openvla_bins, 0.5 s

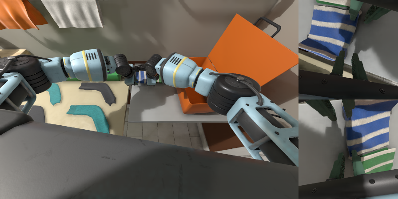R -1 -113 662, -12 23 97, -2 -97 23, 18. L -89 -117 661, 20 22 96, 2 97 -22, 18. Base. Head 9 57. Camera 1307, 0 -54 -84

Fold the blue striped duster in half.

128 130 102 131 129 128 52 128 131 102 128 128 128 52 128 128 128 128 128
